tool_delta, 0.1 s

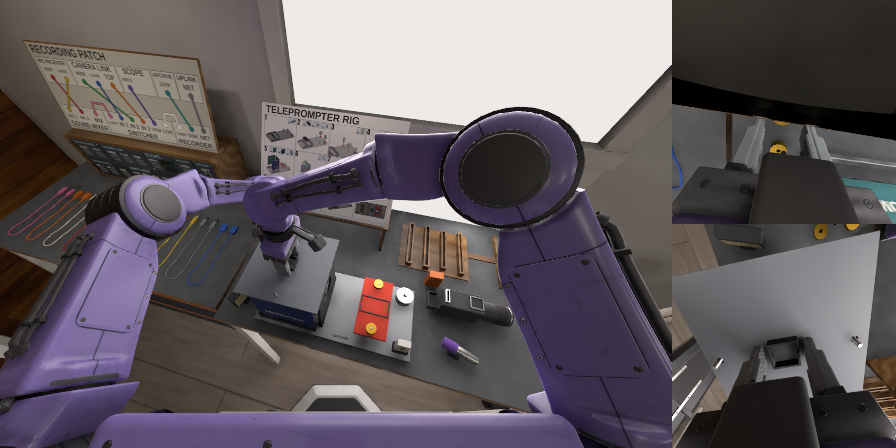R -113 518 297, 0 100 0, 25 1 97, 47. L -210 679 488, 0 100 -1, 97 0 -26, 44. Base. Head 0 52. Camera 1530, 0 78 62, 100 0 0

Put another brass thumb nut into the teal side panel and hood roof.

R485502472 L499500507500500500500
